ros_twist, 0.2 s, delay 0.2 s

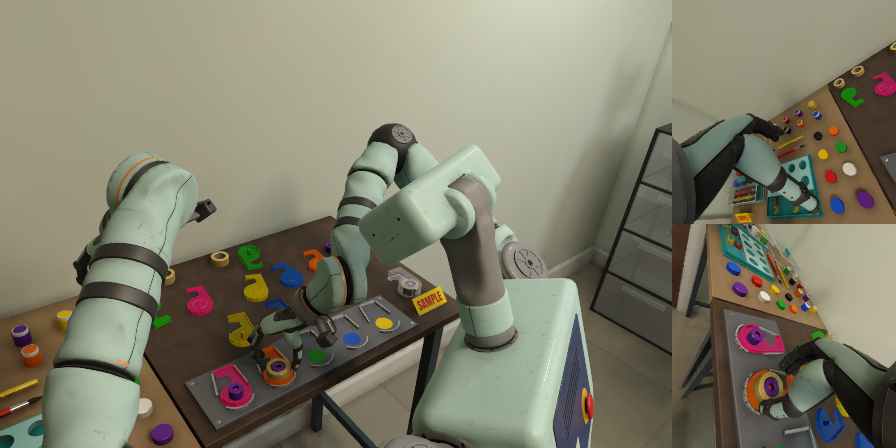R 457 15 43, 0 0 -100, 97 25 0, 49, tips 13 8 105, 18 70 106, 4 70 106. L 576 204 253, 0 0 -100, -100 0 0, 81, tips 13 10 103, 18 -89 104, 3 -90 105. Base. Camera 88 579 689, 38 -78 -49, -88 -47 6

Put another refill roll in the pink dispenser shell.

right_twist: {linear: {x: 0.125, y: -0.092, z: 0.034}, angular: {x: 0.00, y: 0.00, z: 0.14}}
right_gripper: {position: 0.050}
right_thumb: {thumb_x: 0.000, thumb_y: 0.000, thumb_z: 0.000}
right_index: {index_x: 0.000, index_y: 0.000, index_z: 0.000}
right_middle: {middle_x: 0.000, middle_y: 0.000, middle_z: 0.000}
left_twist: {linear: {x: 0.000, y: 0.000, z: 0.000}, angular: {x: 0.00, y: 0.00, z: 0.00}}
left_gripper: {position: 0.081}
left_thumb: {thumb_x: 0.000, thumb_y: 0.000, thumb_z: 0.000}
left_index: {index_x: 0.000, index_y: 0.000, index_z: 0.000}
left_middle: {middle_x: 0.000, middle_y: 0.000, middle_z: 0.000}
cmd_vel: {linear: {x: 0.000, y: 0.000}, angular: {z: 0.00}}
